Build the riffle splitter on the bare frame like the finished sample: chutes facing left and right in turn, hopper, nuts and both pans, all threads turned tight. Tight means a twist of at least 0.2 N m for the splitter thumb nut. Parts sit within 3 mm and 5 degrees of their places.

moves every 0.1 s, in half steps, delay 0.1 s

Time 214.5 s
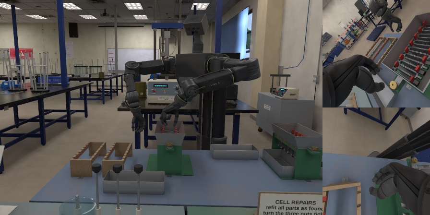C509 R460596623476592469565539565014t513527603i517553604m504555605r489558602l477559592e451508681 L509568548500600500594500467029t513481604i520440605m505440605r492466555l482468549e601503550

Rm500501500
L502498501
hold
hold
hold
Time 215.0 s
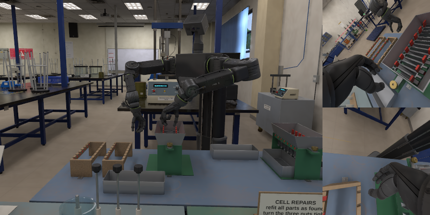C509 R460596623476592469565539565022t512522605i517556605m503557606r489558602l477559592e451508681 L510568548500600500594500467029t513481604i520440605m505440605r492466555l482468549e601503550

hold
B501497505
B504492513
L498498504 B507487523
B510482533
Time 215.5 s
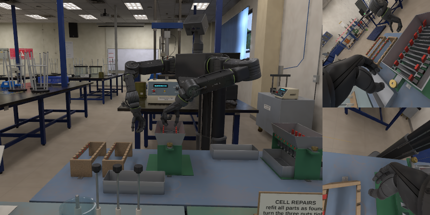C509 R460596622476592469564539566022t512522605i517556605m503557606r489558602l477559592e449508680 L511568547500600500595500469029t513481604i520440605m505440605r492466555l482468549e602503552

B512476542
B515471550
B518467557
B520464564
